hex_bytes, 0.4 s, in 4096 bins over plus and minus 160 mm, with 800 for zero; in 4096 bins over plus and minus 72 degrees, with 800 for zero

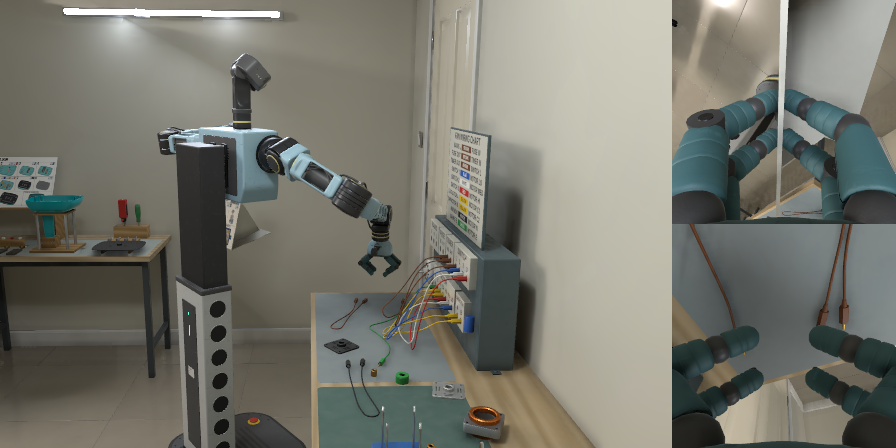R 155 601 1973, 1 100 7, -95 -2 31, 31, tips 19 -23 109, 19 24 109, -19 24 109, -19 -24 109. L -468 353 2552, -20 97 -15, 78 25 58, 0, tips 19 4 129, 19 -9 129, -19 -9 130, -19 3 129. Base. Camera 713, 0 21 98, 100 -1 0

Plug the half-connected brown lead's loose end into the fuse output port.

7345DDABB8068017B6B8D800800800800800800800800800800800800805801802800800800FFF800800800800800800800800800800800800800800800
